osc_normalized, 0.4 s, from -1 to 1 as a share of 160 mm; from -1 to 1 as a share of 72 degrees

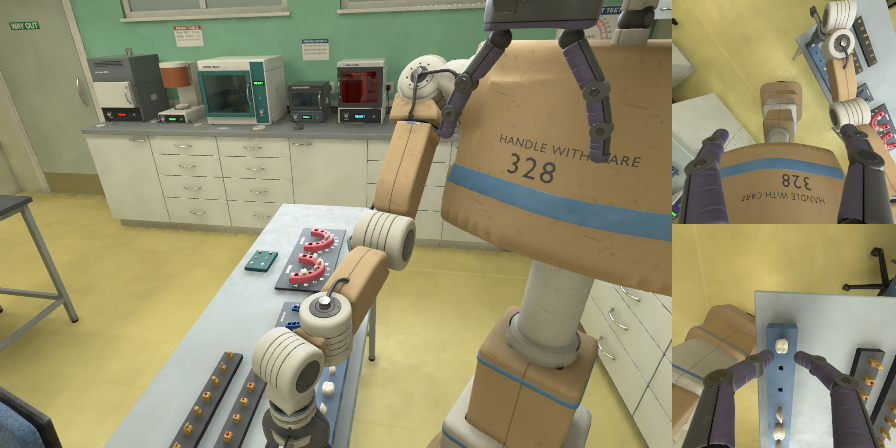R 483 -195 85, 0 0 -100, 51 -86 0, 22, tips 0 -20 146, 0 19 146. L 281 -43 575, 0 0 -100, 0 -100 0, 126, tips 0 75 146, 0 -74 147. Base. Camera 684 73 679, -66 -59 -46, -66 75 -3

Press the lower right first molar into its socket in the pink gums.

[-0.006, 0.006, -0.031, 0.000, 0.000, 0.000, 0.64, 0.000, 0.000, 0.000, 0.000, 0.000, 0.000, 0.000, 0.000, 0.000, 0.000, 0.000, 0.000, -1.00, 0.000, 0.000, 0.000, 0.000, 0.000, 0.000, 0.000, 0.000, 0.000]
